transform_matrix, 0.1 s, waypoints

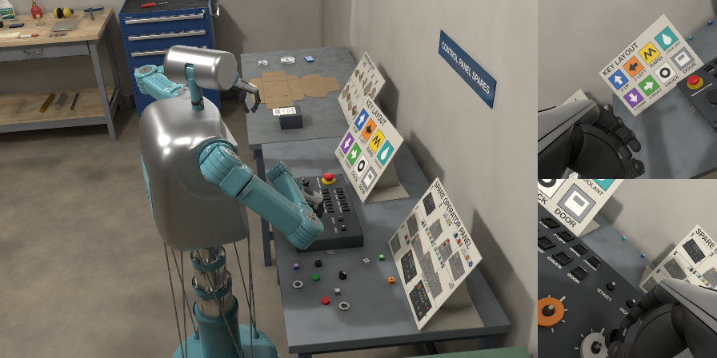R 370 -91 107, 1 0 -100, 95 -30 1, 9, tips 16 30 124, 16 64 125, 6 45 63. L 312 420 319, 0 1 -100, -100 -1 0, 8, tips 15 -35 125, 24 -58 125, 6 -59 126. Base. Camera -232 -1640 1304, 24 82 -53, 95 -31 -6
right matrix: 0.304 0.953 0.008 0.370 0.953 -0.304 -0.004 -0.091 -0.001 0.009 -1.000 0.107; gripper: 0.009; thumb: 0.016 0.030 0.124; index: 0.016 0.064 0.125; middle: 0.006 0.045 0.063
left matrix: 0.005 -1.000 0.004 0.312 -1.000 -0.005 0.006 0.420 -0.006 -0.004 -1.000 0.319; gripper: 0.008; thumb: 0.015 -0.035 0.125; index: 0.024 -0.058 0.125; middle: 0.006 -0.059 0.126
base: 0.000 0.000 0.000

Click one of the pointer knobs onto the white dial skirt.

right matrix: 0.260 0.966 0.003 0.366 0.966 -0.260 0.000 -0.077 0.001 0.003 -1.000 0.103; gripper: 0.000; thumb: 0.018 0.050 0.118; index: 0.018 0.047 0.119
left matrix: 0.005 -1.000 0.004 0.313 -1.000 -0.005 0.005 0.420 -0.005 -0.004 -1.000 0.319; gripper: 0.009; thumb: 0.015 -0.035 0.124; index: 0.024 -0.060 0.126; middle: 0.007 -0.059 0.125
